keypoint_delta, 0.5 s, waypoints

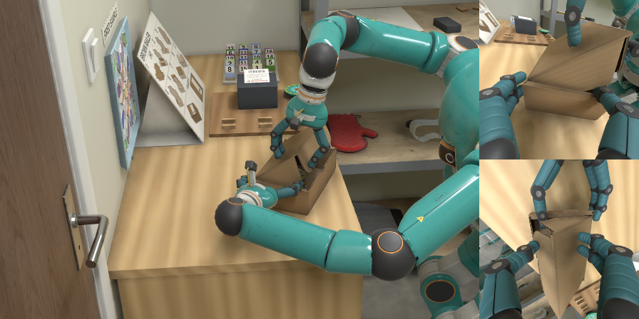R 96 675 1233, -21 98 8, -90 -22 39, 59, tips 0 -40 145, 12 36 147, -12 36 147. L 45 738 1221, 37 24 90, 93 -13 -35, 101, tips 0 59 145, 12 -58 147, -12 -59 147. Base. Camera 801, -2 48 88, 100 4 0

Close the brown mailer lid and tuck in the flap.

R499503500478496510515504495t500507499i500495499m500495499 L500504499495502502503499498t500499500i500500500m500501500 B500500500
